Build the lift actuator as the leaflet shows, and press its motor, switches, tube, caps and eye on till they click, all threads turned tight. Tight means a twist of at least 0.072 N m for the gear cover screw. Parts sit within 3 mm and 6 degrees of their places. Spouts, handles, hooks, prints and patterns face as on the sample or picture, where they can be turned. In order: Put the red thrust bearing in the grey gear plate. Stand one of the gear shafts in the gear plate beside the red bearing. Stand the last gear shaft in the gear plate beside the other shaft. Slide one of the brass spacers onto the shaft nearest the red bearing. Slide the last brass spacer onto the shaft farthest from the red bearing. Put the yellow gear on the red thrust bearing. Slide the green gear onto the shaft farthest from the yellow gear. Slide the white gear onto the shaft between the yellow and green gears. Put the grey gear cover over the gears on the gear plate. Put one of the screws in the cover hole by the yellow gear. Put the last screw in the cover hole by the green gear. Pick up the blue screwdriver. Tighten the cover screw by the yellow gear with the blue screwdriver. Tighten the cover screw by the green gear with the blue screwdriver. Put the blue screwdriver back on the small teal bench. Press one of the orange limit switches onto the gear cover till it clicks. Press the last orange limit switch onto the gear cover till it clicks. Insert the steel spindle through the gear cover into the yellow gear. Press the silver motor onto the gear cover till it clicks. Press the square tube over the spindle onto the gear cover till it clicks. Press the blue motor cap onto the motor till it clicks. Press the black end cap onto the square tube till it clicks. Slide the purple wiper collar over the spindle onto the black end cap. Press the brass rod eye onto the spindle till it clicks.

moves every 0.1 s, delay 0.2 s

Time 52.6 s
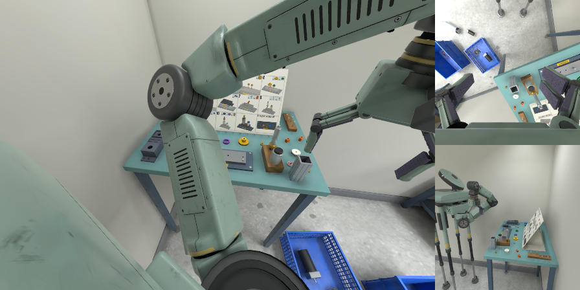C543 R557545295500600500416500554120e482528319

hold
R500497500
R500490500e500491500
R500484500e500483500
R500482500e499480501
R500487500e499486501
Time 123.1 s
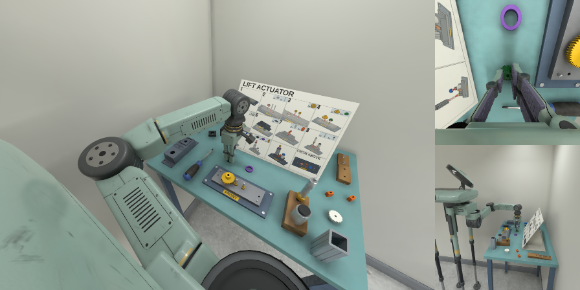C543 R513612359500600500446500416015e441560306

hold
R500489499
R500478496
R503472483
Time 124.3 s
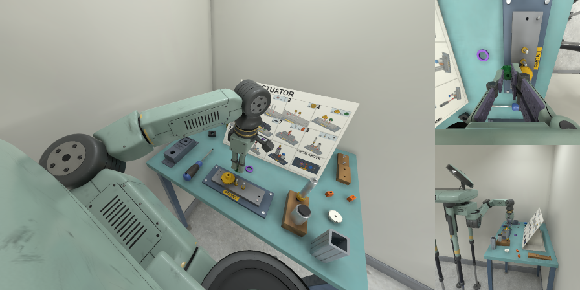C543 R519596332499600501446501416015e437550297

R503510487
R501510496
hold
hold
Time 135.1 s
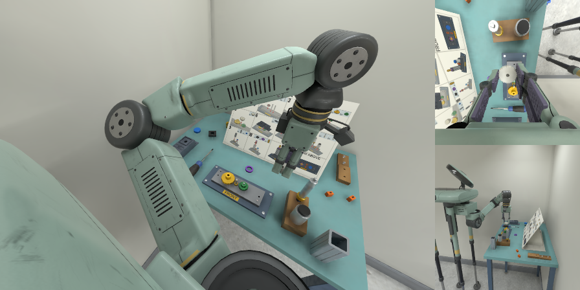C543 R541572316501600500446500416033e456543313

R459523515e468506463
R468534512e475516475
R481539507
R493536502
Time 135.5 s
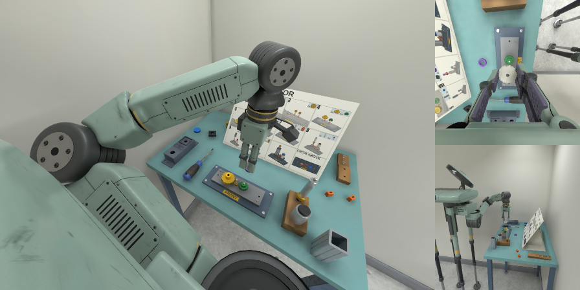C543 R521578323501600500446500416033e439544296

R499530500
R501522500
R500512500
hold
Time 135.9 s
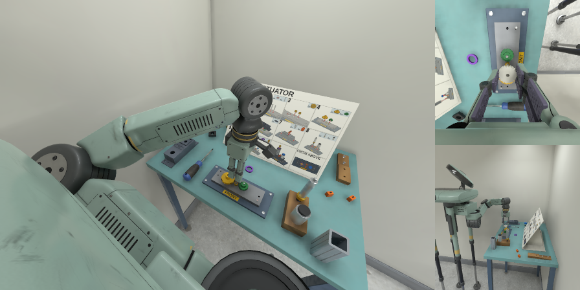C543 R516593325500600500446500416033e434553293

hold
hold
hold
hold
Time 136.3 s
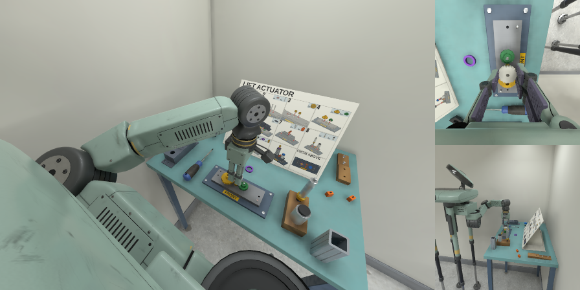C543 R516596325500600500446500416033e433554293

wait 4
R500501500
R501503500500499500500
R501505500
R500506500
R500506500
R500505500
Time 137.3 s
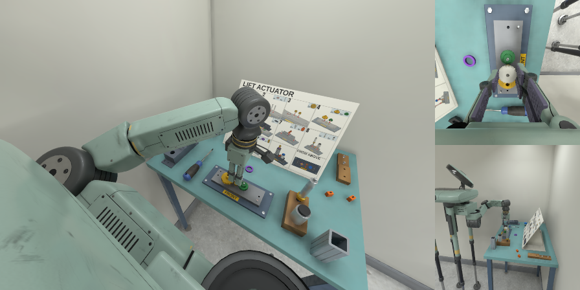C543 R516597325500600500446500416033e433555293

R500505500
R500505500
R500505500
R500505500
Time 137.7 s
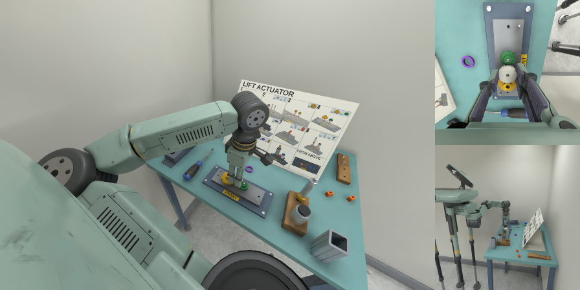C543 R516600325500600500446500416033e433556293

R500506500
R500506500
R500505500
R500505500
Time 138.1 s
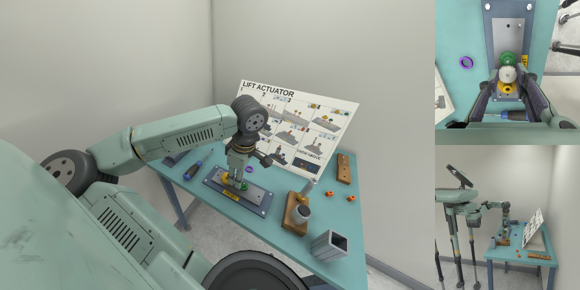C543 R516602325500600500446500416033e433557294

R500504500
R500500500
hold
hold
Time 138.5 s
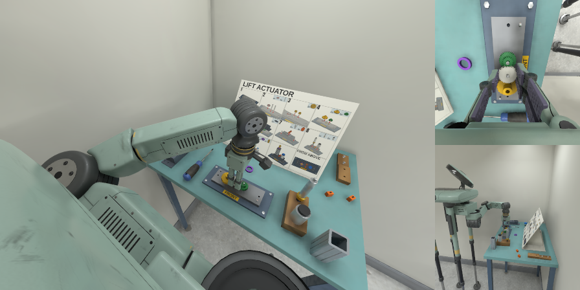C543 R516603325500600500446500416033e433558294

hold
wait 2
R500500500500500500510
R500500500500500500509
hold
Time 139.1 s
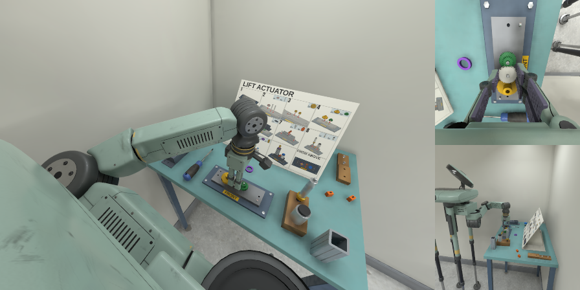C543 R516603325500600500446500416033e433558293

hold
hold
hold
R490499508500493500532
R479498516500484500500
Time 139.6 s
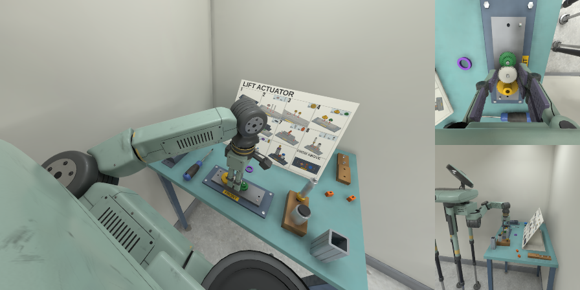C543 R516603325500600500446500416042e433558293

R467497525500476500500
R461496531500471500500
R456495535500467500500
R455496535500466500500
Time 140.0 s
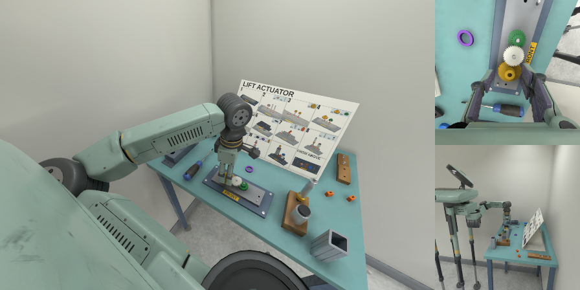C543 R506603333500600500469500405058e430557289

R455496535501466500500
R454495536501466501500
R456495534500467501500
R455496535500467501500
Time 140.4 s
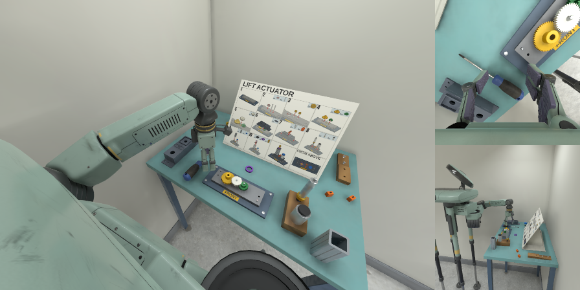C543 R488601347501600500518500402074e427556282

R455496536501466501500
R456496535501467501500
R461496531501470501500
R467498526500475500500
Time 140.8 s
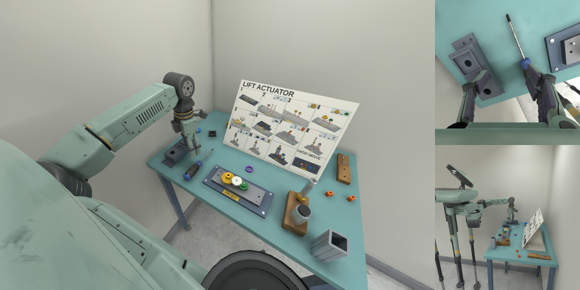C543 R469599362501600500561499421074e428553282

R479505517501484500500
R491511509501493501500
R498510503
R500504501
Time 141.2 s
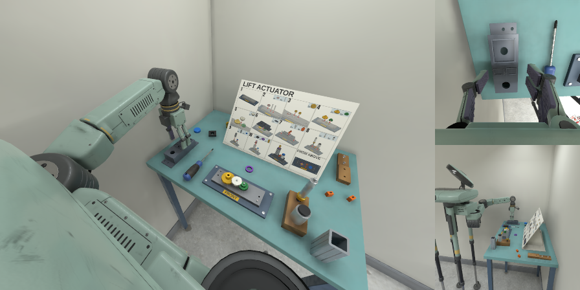C543 R457599371501600500582499443074e430552286

R500500500500500500500
hold
R501500500
hold
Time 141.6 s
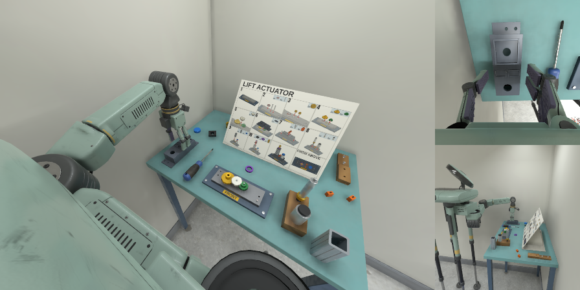C543 R457601372500600500583500444074e430553286

hold
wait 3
R500511501500499500500
R499522502500497500500
R499526502
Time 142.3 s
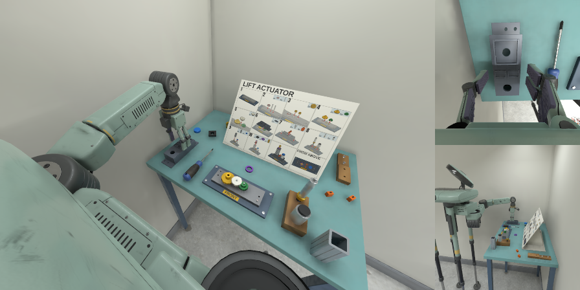C543 R457601371500600500583500444074e430553286

R500522501
R500513500
hold
hold
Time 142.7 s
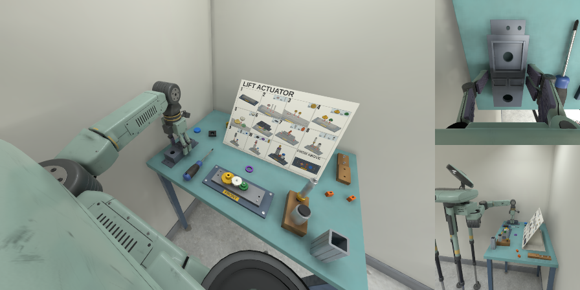C543 R457610372500600500584499446074e429557287

hold
R500500499500500500460
R500500499500500500460
R500500499500500500460
R500500500500500500460
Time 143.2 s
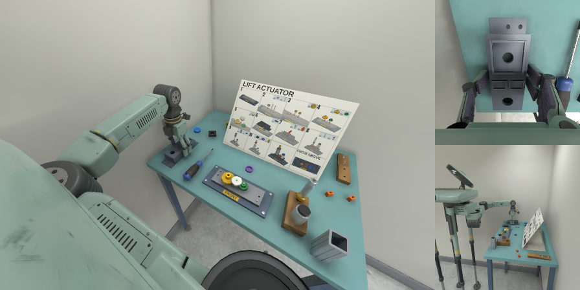C543 R457612372500600500584500446072e429558286

R500500500500500500460
R500500500500500500490
R500500500500500500490
R500500500500500500490
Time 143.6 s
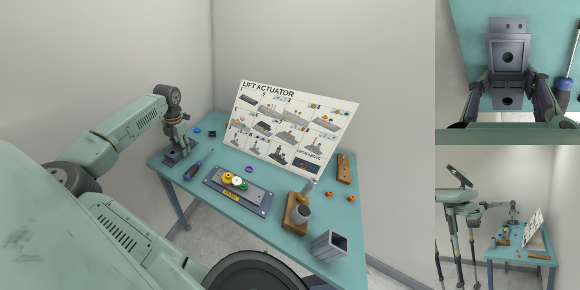C543 R457612372500600500584500446060e429558286

hold
hold
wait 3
R500487500
R502475498500499500500
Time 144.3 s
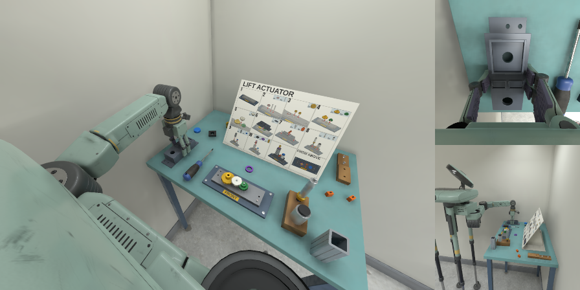C543 R457612372500600500584500446059e429558286

R511467490501492501500
R522468480500483501500
R533477470500474500500
R539487464500469499500
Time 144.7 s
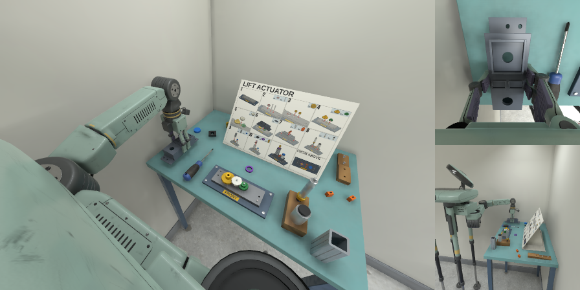C543 R459604370500600500587500450059e429554285

R541494461500467499500
R543495459499466499500e499488486
R544495459499466499500e499494491
R543495460499466499500e501493493
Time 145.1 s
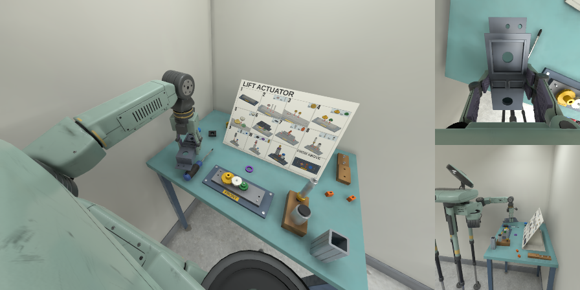C543 R473597356499600501599501489059e429545278

R543495460500466499500e502495497
R542495461500467499500e501500502
R542495462499467499500e502501508
R542495462499467499500e504501513
